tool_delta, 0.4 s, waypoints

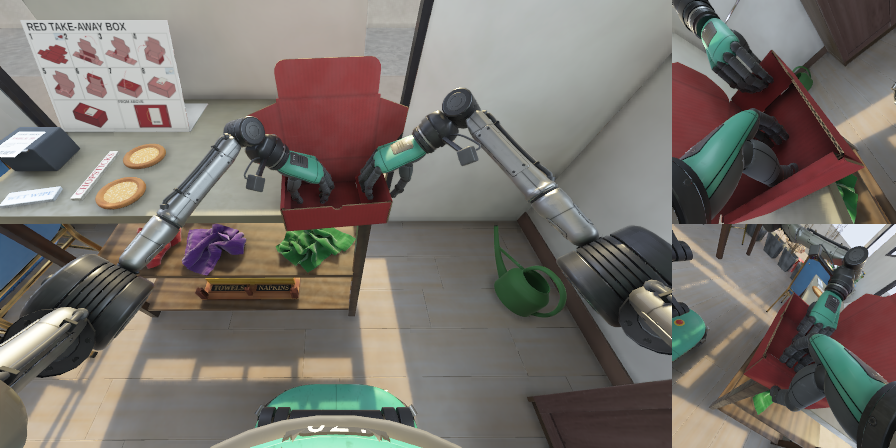R 109 412 415, -8 100 0, -99 -8 -9, 40, tips 15 22 124, 21 76 125, 4 76 125, -12 74 122, -28 75 109. L -62 449 433, 0 99 12, -99 2 -11, 40, tips 15 -20 125, 20 -75 126, 4 -75 125, -12 -75 121, -27 -77 109. Base. Head 0 45. Camera 1288, 0 79 62, 100 0 0

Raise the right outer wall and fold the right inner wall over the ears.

R496499514505500500499t499502501i500500500m500501501r500498500l500499500 L502501514500502500497t506498500i500500499m500500499l500500500 B500500500 E503498
